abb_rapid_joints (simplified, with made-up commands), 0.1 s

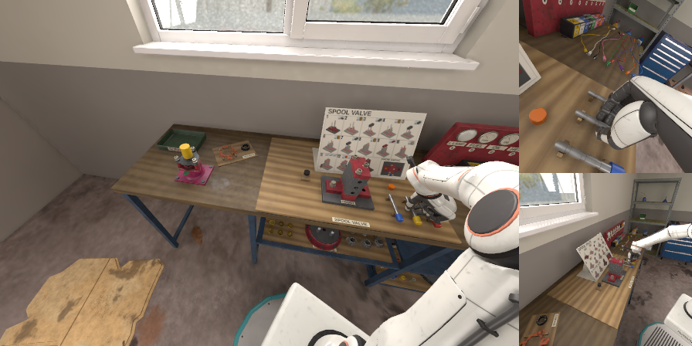R joints 1 25 103 -63 44 94, 710 -108 44, 16 7 -98, 42 -91 1, 11, tips 22 49 177, 34 82 178, 9 82 178, -14 57 94, -30 55 84. Torso joints 470. Base. Camera 7 202 687, 56 40 -73, 58 -82 0
MoveAbsJ [1.5,24.6,102.9,-63.2,44.1,93.9], v10, fine, tool0;
g_MoveTo 11.3;
Set_thumb [21.7,49.2,177.0];
Set_index [33.7,81.7,178.2];
Set_middle [9.2,81.8,178.4];
Set_ring [-14.0,57.4,93.9];
Set_little [-30.0,55.3,84.3];
Set_torso [470.0];
Set_base [0.0,0.0,0.0];

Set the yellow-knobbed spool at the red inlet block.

g_MoveTo 5.1;
Set_thumb [22.2,57.0,174.4];
Set_index [33.2,78.2,176.7];
Set_middle [8.6,76.2,176.4];
Set_ring [-14.0,57.4,92.9];
Set_little [-30.4,55.0,84.4];
Set_base [0.2,0.0,0.0];
